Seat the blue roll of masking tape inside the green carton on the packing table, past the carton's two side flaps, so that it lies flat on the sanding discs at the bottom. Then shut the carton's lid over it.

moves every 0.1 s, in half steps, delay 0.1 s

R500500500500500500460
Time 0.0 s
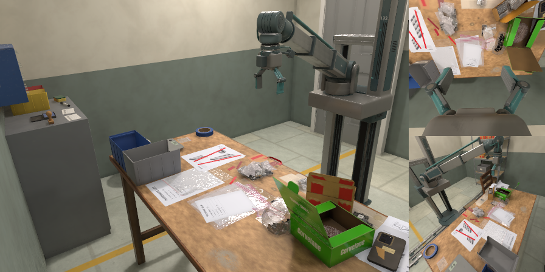C522 R555567512500600500551500414096e569518531

R497506516500506500500
R489514541500514500500
R478528583500528500500
R467540622500542500500
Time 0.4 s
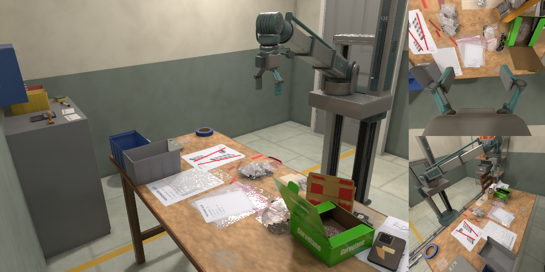C522 R554568516500600500547500412085e569519533

R461550650500552500500
R456554663500558500500
R455556665500560500500
R455558665500560500500
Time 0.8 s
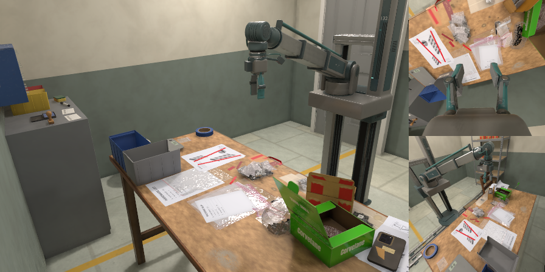C522 R547576539500600500521500402056e565526553

R456560668500560500500
R456560668500560500500
R456560668502560501500
R455560665502560501500
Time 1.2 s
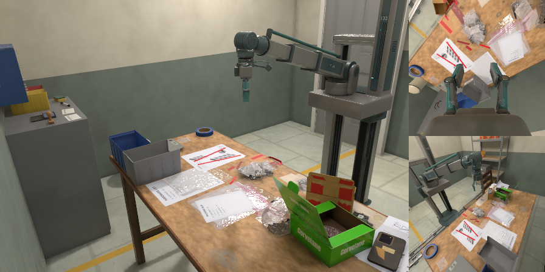C522 R540586566500600499487499401056e559535578

R455562665502560501500
R457564666500560500500
R456564668500560500500
R457564666500560500500
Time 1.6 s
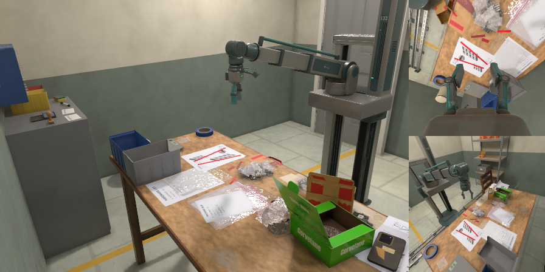C522 R533596593500600500455500411056e554544602

R455566665502560501500
R456566663502560501500
R456568663502562501500
R456570663500562500500
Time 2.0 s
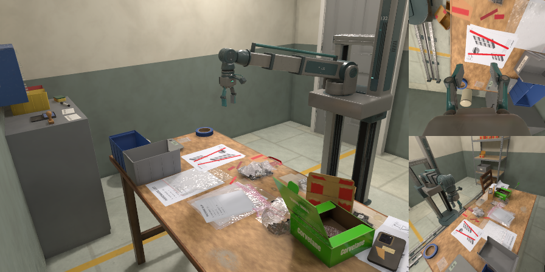C522 R525606619500600500428500431056e549553625

R456572663500562500500
R457576661500562500500
R458578660502562501500
R458580660503562499500
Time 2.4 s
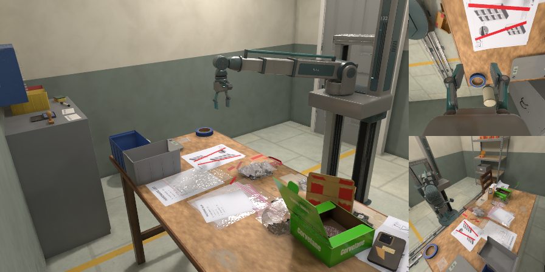C522 R518618645500600499408500460056e543563648

R459582658502562501500
R460586656502562501500
R460592652502562501500
R461598648500564500500
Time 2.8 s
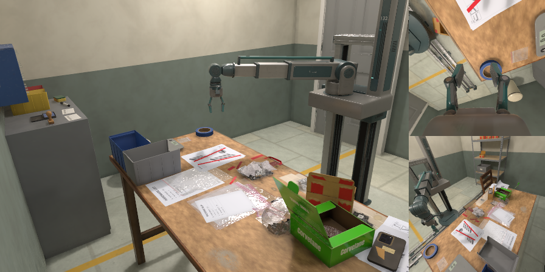C522 R512632671500600500400500494056e537575670

R463602635500562500500
R469602618500556500500
R475592592502546501500
R483580567502538501500
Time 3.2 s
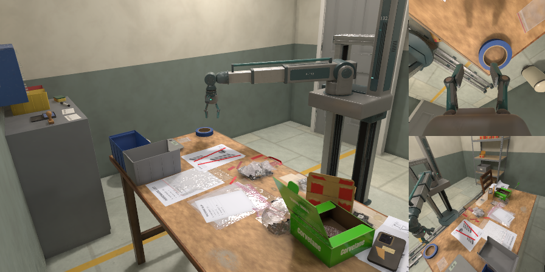C522 R506648692500600499404501527056e531588689

R491558542502526501500
R496534522
hold
R499504502
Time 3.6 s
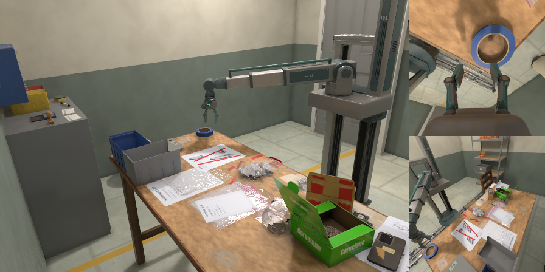C522 R504657699500600500409500540056e529598697

hold
hold
R498512477
R497528461
R497550461
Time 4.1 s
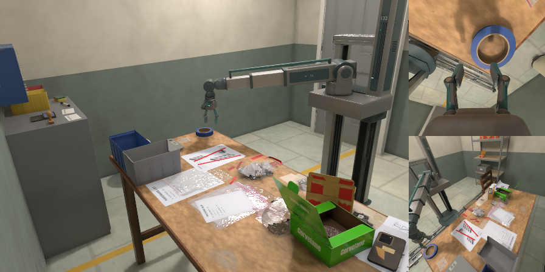C522 R504658698500600500409500541056e529599696

R499566475
R499568488
R500560496
R501546498
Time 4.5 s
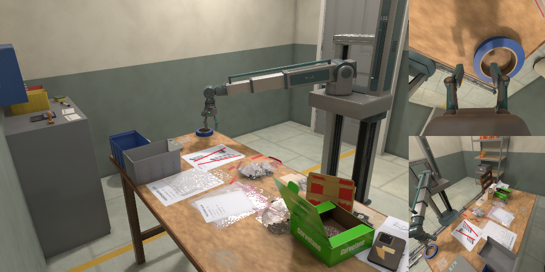C522 R504668693500600500409500541056e528606692

R500532500
hold
R500510500
hold
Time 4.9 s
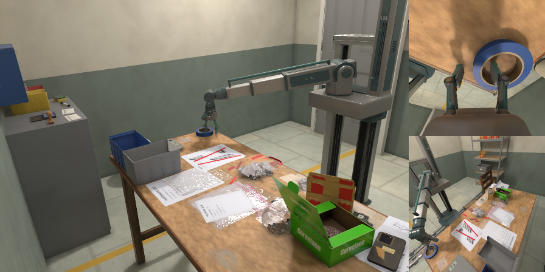C522 R504673693500600500409500541056e528612692

hold
R500500500
hold
R500500500500500500460
R500500500500500500460
R500500500500500500460
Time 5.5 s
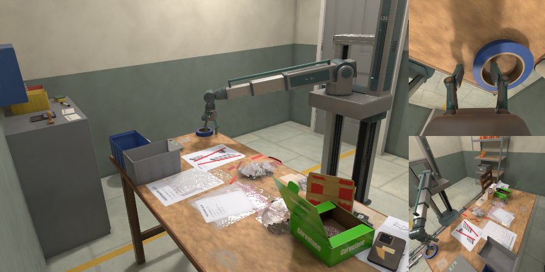C522 R504673693500600500409500540055e528612692

R500500500500500500460
R500500500500500500466
hold
hold
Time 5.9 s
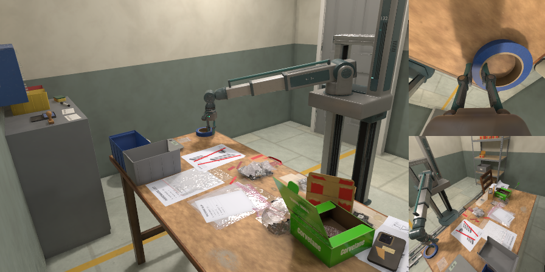C522 R504673693500600500409500541017e528612692

hold
R500484500
R497456501498500499500
R494420499497500501500
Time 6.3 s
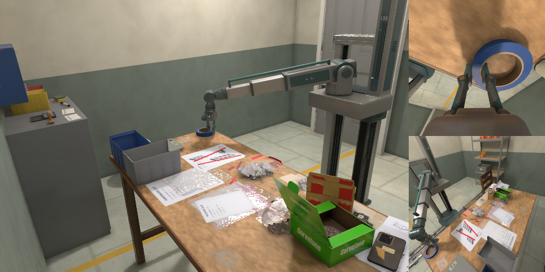C522 R504673693500600500409500541017e528612692

R488388501494500504500
R482366500489500504500
R473356500486500506500
R467352499483500507500
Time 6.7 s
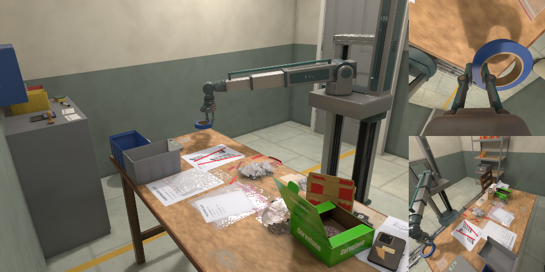C522 R502658693499600497409500541017e528599693

R462352500480500508500
R458354500478498509500
R453354500475498510500
R458380500478500509500
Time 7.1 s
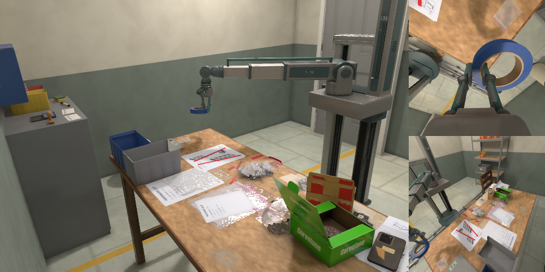C522 R496634693495599487409500540017e524578698

R473422500486500506500
hold
hold
hold
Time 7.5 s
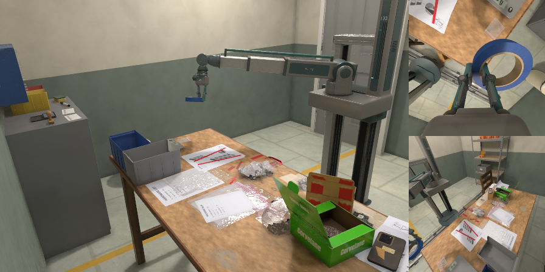C522 R491619693491597477408501540017e521566703

hold
hold
B500504506
B500511515
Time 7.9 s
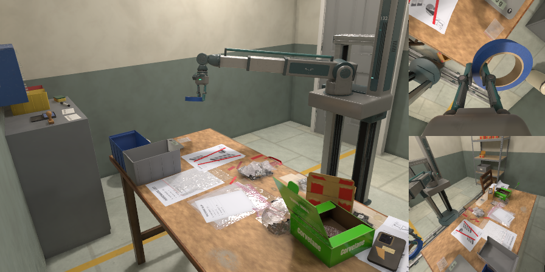C522 R491618693491597477408501540017e521566703

B500519527
B500527537
B500534547
B502541556
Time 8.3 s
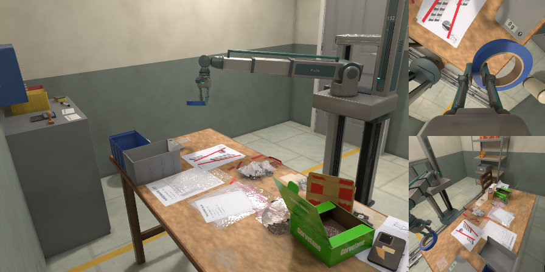C522 R496618666493597476405501531017e524566683

R501498498 B505547563
B507552569
B510555573
B514557577
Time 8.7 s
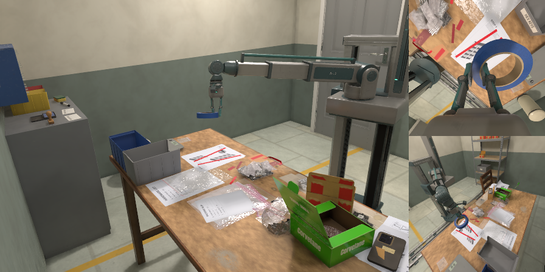C522 R514618607498597476401501512017e537566632

B517557578
B520556578
B524553576
B526549573
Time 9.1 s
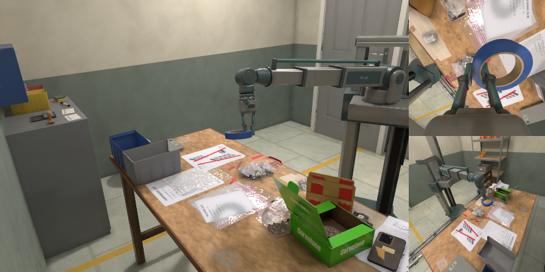C522 R547618538503597476401501488017e563566569

B526544568
B525538562
B523532555
B521526546
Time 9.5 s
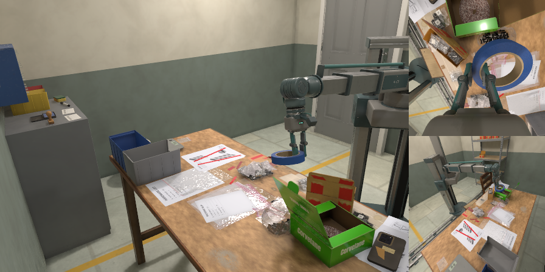C522 R582618485508597477405500469017e594566517

B517519536
B512513525
B507507514
hold
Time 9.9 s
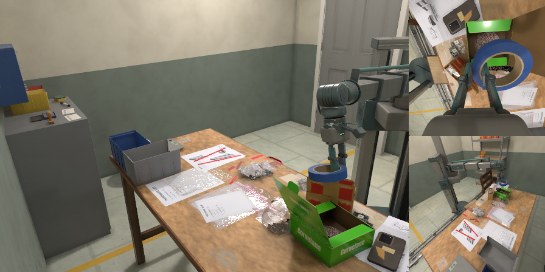C522 R602618461510597478409500459017e614566491

hold
hold
hold
hold
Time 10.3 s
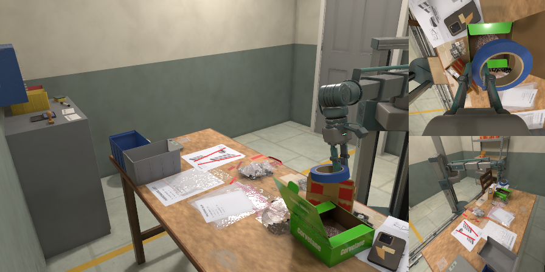C522 R602618461511597478409501459017e615566489

R503526482496500499500
R508556462489500499500
R511590445482500495500
R513614438477500492500
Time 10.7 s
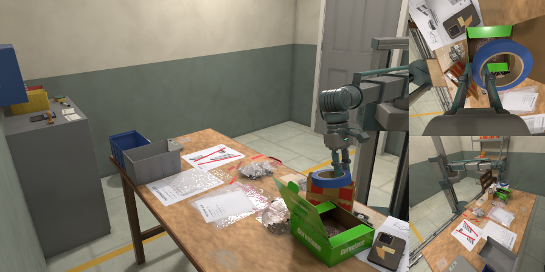C522 R603623457511596475409500459017e615569488

R513626444474500489500
R510632455472500490500
R505628474474500489500
R498618494476500490500
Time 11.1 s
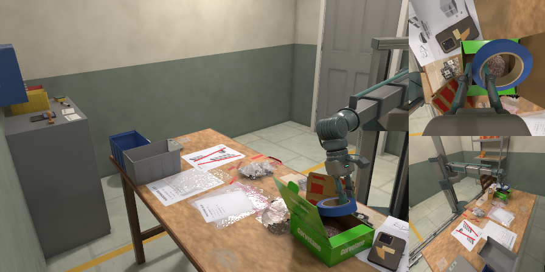C522 R605644448517591462409499459017e614588486

R491592519483500492500
R484566536
R480544545
R479532544505500503500
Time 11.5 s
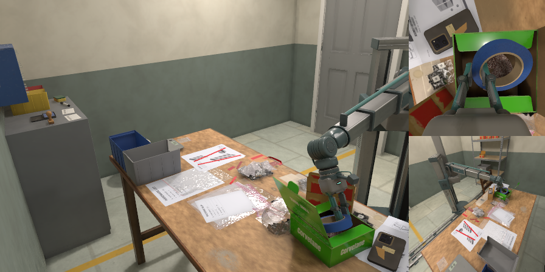C522 R603658451520586454409499459017e611605492

R488526529517500509500
R495524512532500516500
R500522500541500519500
R503522495545500520500
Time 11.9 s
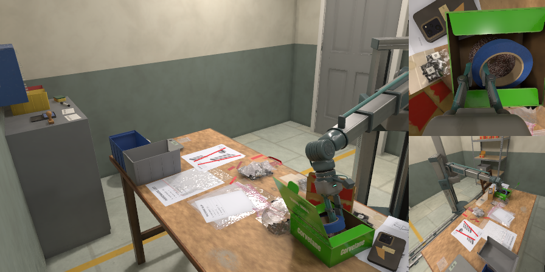C522 R601663455516591463409499459017e611608493

R502526493546500522500
R505530488545500520500
R506532486541500519500
R508532483536500516500
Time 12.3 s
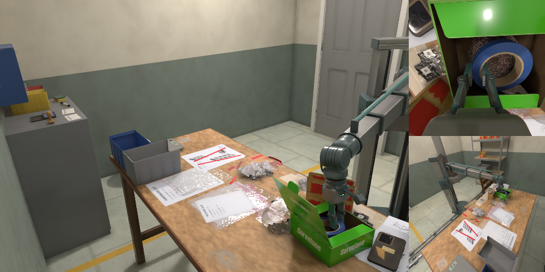C522 R602667454505599487409500459017e616607480

R507522488524500512500
hold
hold
R500500500501500502500
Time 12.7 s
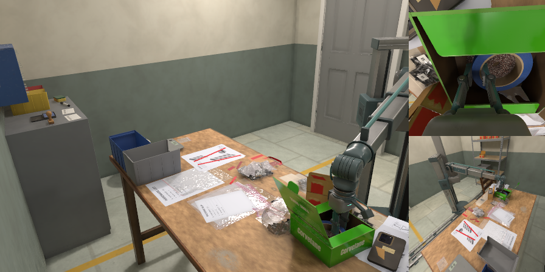C522 R602671452499600500409499459017e620610470

hold
hold
R500500500500500500515
hold
hold
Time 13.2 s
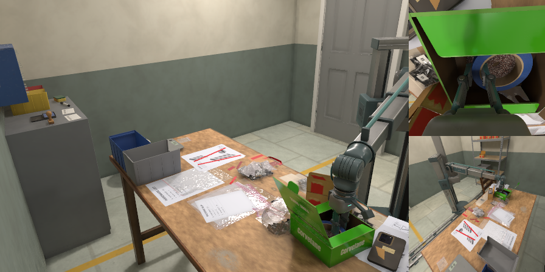C522 R602671452499600501409499459019e620610470

hold
hold
hold
R500488500
R499468498
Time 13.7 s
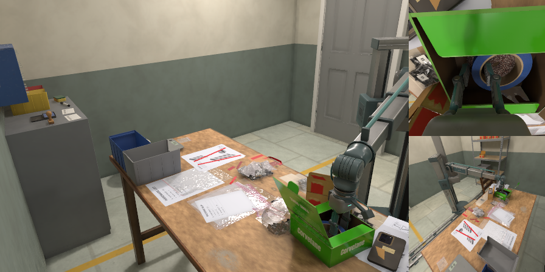C522 R602671452499600501409499459032e620610470

R497438497
R494406493
R488384489
R482372482499500502500
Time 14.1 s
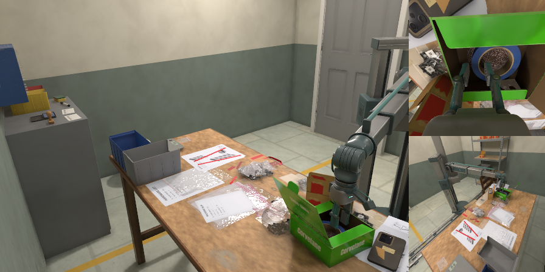C522 R602660451499600500409499459032e620603469

R474372474
R467374466497500505500
R458380456497500505500
R451386448498500507500
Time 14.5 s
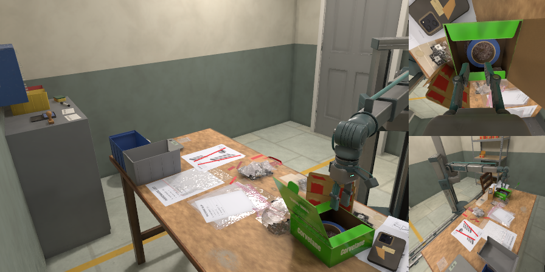C522 R598640447497600499409497459032e617585466

R443394440496500507500
R437402433496500507500
R427410430494500508500
R420418426495500510500
